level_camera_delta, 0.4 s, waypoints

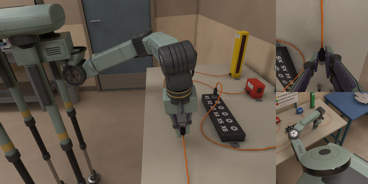R 106 369 420, 13 98 18, -98 11 15, 14. Base. Camera 437, -4 48 88, 100 9 0

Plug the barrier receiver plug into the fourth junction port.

R532455520466459467486
